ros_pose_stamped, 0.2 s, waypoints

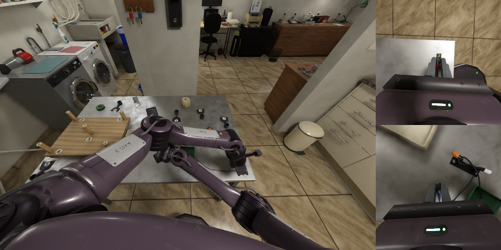R 453 216 18, 40 25 -88, 68 -72 10, 12. L 446 -219 22, 7 -44 -90, -99 -17 1, 12. Base. Head 12 49. Camera 132 16 683, 64 13 -75, 20 -98 0
right_pose: {position: {x: 0.4532, y: 0.2164, z: 0.0182}, orientation: {x: -0.897, y: -0.370, z: -0.239, w: 0.043}}
right_gripper: {position: 0.0124}
left_pose: {position: {x: 0.4460, y: -0.2191, z: 0.0218}, orientation: {x: 0.745, y: -0.627, z: 0.173, w: 0.149}}
left_gripper: {position: 0.0124}
base: {forward: 0.0000, left: 0.0000, turn_left: 0.000}
head: {pan: 0.201, tilt: 0.849}

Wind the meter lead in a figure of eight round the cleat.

right_pose: {position: {x: 0.4532, y: 0.2163, z: 0.0170}, orientation: {x: -0.897, y: -0.370, z: -0.238, w: 0.042}}
right_gripper: {position: 0.0364}
left_pose: {position: {x: 0.4502, y: -0.2157, z: 0.0161}, orientation: {x: 0.751, y: -0.622, z: 0.173, w: 0.142}}
left_gripper: {position: 0.0364}
base: {forward: 0.0005, left: -0.0002, turn_left: 0.000}
